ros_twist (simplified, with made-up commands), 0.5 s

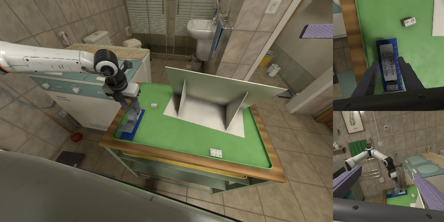R 436 -206 448, -3 100 -7, 94 1 -34, 128. L 450 275 83, 18 1 -98, 6 -100 0, 48. Base. Head 15 50. Camera 144 20 498, 62 17 -77, 26 -97 0

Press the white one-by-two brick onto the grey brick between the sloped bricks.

right_twist: {linear: {x: 0.000, y: 0.000, z: 0.000}, angular: {x: 0.00, y: 0.00, z: 0.00}}
right_gripper: {position: 0.128}
left_twist: {linear: {x: 0.113, y: -0.104, z: 0.044}, angular: {x: 0.02, y: -0.27, z: 0.01}}
left_gripper: {position: 0.048}
cmd_vel: {linear: {x: 0.000, y: 0.000}, angular: {z: 0.000}}
head: {pan: 0.00, tilt: 0.00}
